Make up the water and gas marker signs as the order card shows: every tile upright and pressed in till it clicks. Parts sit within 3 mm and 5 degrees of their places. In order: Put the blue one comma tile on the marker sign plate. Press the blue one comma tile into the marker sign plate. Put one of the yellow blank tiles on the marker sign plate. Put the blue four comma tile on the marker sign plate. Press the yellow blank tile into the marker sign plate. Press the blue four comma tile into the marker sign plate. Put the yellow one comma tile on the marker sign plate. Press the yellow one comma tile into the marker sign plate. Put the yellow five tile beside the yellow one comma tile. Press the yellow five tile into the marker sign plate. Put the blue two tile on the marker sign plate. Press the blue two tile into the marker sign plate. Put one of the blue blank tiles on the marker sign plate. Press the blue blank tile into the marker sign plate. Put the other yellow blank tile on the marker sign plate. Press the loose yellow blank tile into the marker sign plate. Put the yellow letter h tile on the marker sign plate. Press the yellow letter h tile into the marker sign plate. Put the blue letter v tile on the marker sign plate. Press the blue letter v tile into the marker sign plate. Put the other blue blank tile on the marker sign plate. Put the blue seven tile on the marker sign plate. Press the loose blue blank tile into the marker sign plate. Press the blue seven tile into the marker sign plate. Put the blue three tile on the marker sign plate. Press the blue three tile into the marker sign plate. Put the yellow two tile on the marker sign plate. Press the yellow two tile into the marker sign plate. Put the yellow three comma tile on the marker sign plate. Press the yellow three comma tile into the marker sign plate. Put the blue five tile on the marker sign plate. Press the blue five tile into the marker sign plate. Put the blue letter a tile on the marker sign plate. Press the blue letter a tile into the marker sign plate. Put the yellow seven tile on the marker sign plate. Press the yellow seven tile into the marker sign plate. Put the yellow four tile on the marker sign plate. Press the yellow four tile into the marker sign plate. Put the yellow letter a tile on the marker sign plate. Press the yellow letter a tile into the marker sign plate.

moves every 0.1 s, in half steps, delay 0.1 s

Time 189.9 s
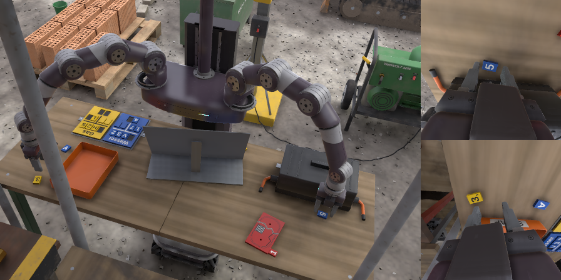C543 R345800526500600501504499600050e390697551 L627806479500600500407500537050e597693510

R489522469
R493516486
R497508495
hold
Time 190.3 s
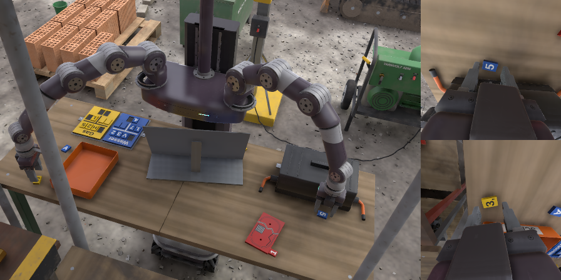C543 R342804518500600501501499600050e389707547 L627806479500600500407500537050e597693510

R500500500
hold
R500500502
hold
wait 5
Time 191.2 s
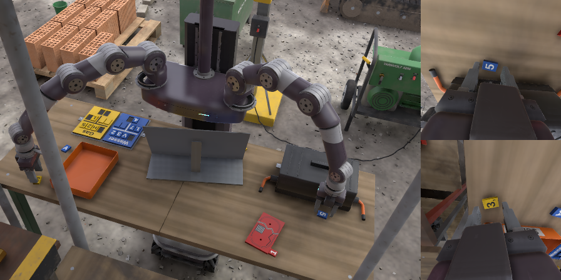C543 R342805518500600500501500600050e389707547 L627806479500600500407500537050e597693510

hold
R497508503500498500500
R495520503500496500500
R497526503
R498522501
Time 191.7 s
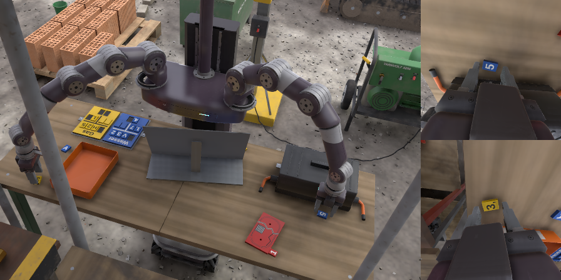C543 R342808518500600500499500600050e389710547 L627806480500600500407500537050e597693510

R500516502
R500510502
hold
R501500502498500500476
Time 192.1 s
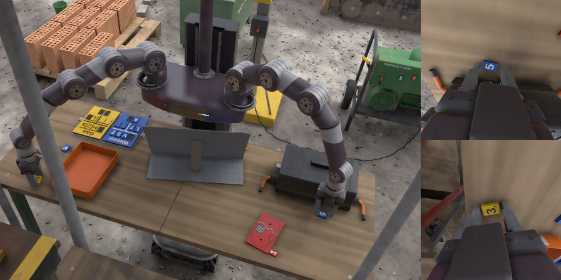C543 R341811518500600500499500600050e389714547 L627806479500600500407500537050e597693510

L500498502
hold
hold
R500496502
R500488502
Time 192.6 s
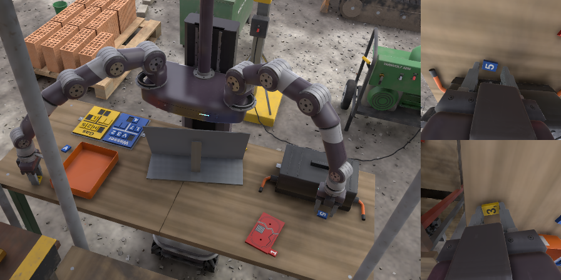C543 R342811518500600500499500600037e389713548 L627806480500600500407500537050e597693510

R501476504
R504468515
R513466532
R522466555500504498500
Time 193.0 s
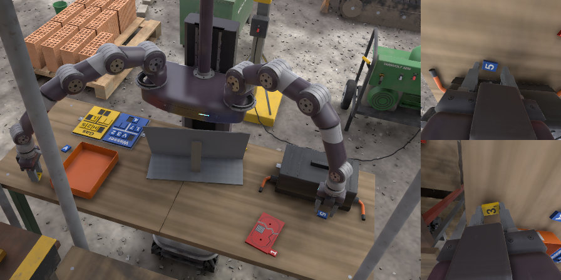C543 R342806520499600499499501600037e389708548 L627806479500600500407500537050e597693510

R529468575502506499500
R538470598502508499500
R545470612500508498500
R549474621500510498500
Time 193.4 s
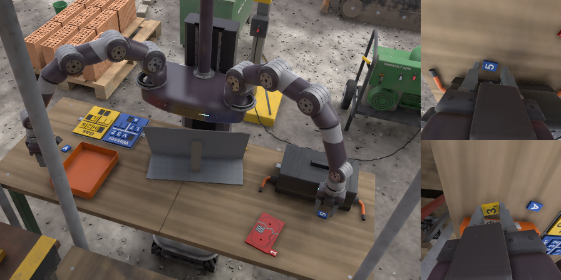C543 R349800536500600500503500600037e390693555 L627806479500600500407500537050e597693510

R551478623502510499500
R551484621502510499500
R553490622500510498500
R555494622500512498500
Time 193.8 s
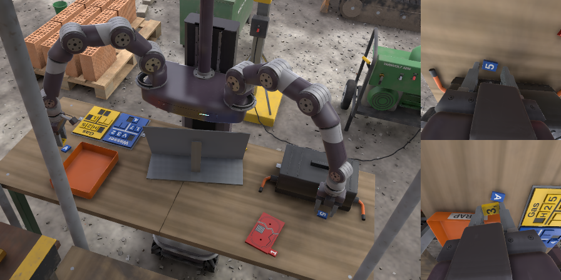C543 R360796561500600499511501599037e392679569 L627806480500600500407500537050e597693510

R555496622502512499500
R557500621502510499500
R560506619502510500500
R560510617502512500500
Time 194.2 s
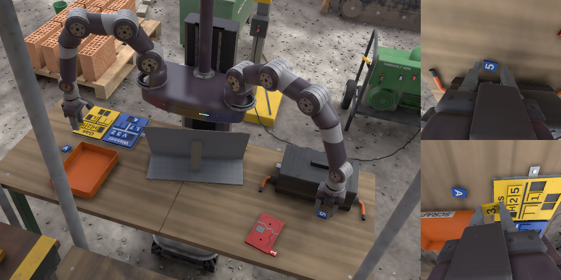C543 R373796586500600499518501598037e394673585 L627806480500600500407500537050e597693510

R559514615502512499500
R556516608500510498500
R552518599500510498500
R541518584500508500500
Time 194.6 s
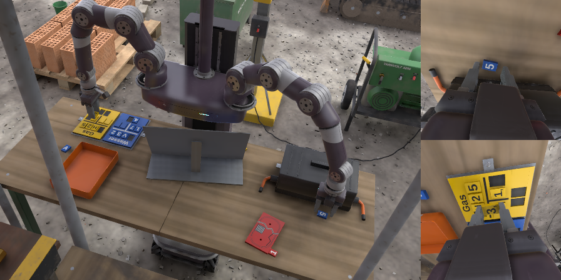C543 R386799609500600499526501597037e397673603 L627806480500600500407500537050e597693510

R535520568500508500500
R525520549500506500500
R517518533
R506514518500502500500
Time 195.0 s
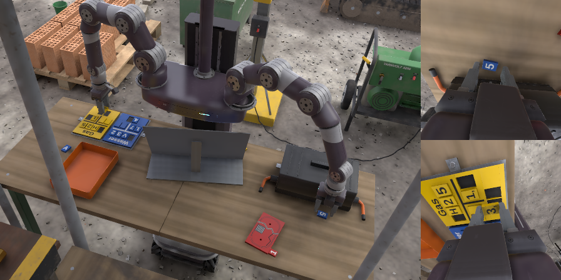C543 R393803622500600500531500595037e400677616 L627806480500600500407500537050e597693510

R502510507
R500504502
hold
hold
hold
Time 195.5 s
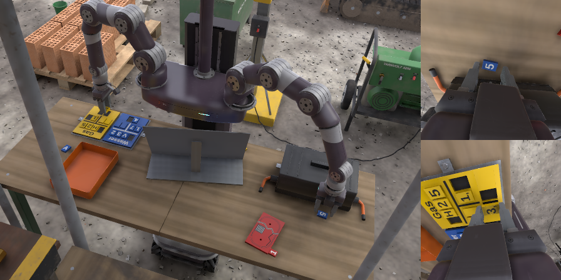C543 R393805623500600500531500595037e400679619 L627806480500600500407500537050e597693510

hold
R498500500
hold
R499500498
hold
R500500500
hold
Re509502496 Le500500498
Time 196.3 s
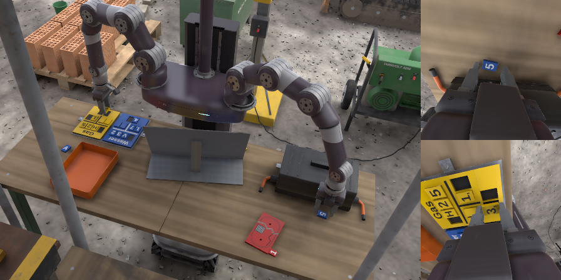C543 R393805623500600500531500595037e400679618 L627806480500600500407500537050e597693510

hold
hold
hold
hold
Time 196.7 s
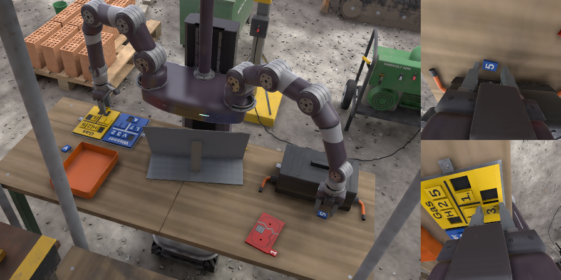C543 R393805623500600500531500595037e401679618 L627806480500600500407500537050e597693510

R502508500
R506516499500498500500
R506518499
R502518500
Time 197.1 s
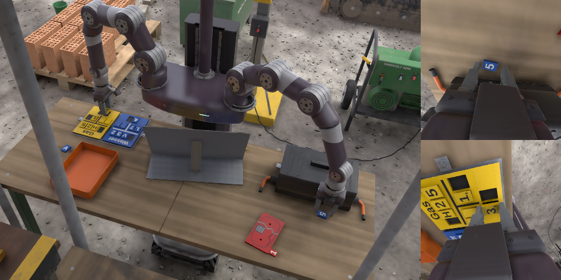C543 R394807623500600500531500595037e401681618 L627806480500600500407500537050e597693510

R498514501
R498512500500500500510
R500506500500500500508
hold
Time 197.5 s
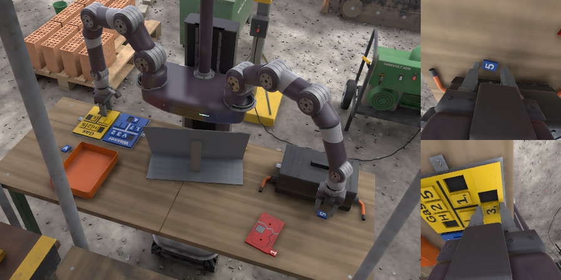C543 R394810623500600500531500595047e400684619 L627806480500600500407500537050e597693510

hold
R498498500
R498488500
R500478502
R500484502
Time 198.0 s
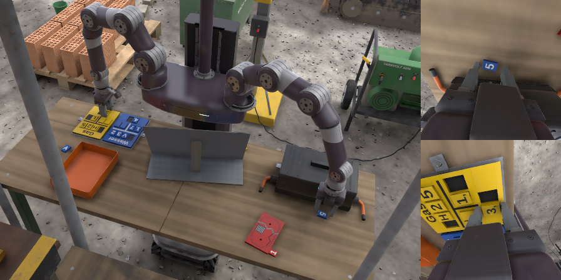C543 R394809623500600500531500595045e400683619 L627806480500600500407500537050e597693510

hold
hold
R498500500500500500479
hold
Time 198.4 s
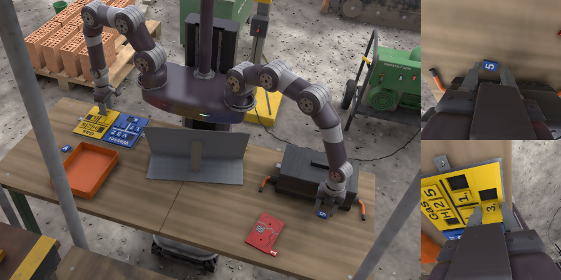C543 R394807623500600500531500595045e400681619 L627806480500600500407500537050e597693510

R500500500
hold
hold
R500506500
R500514500
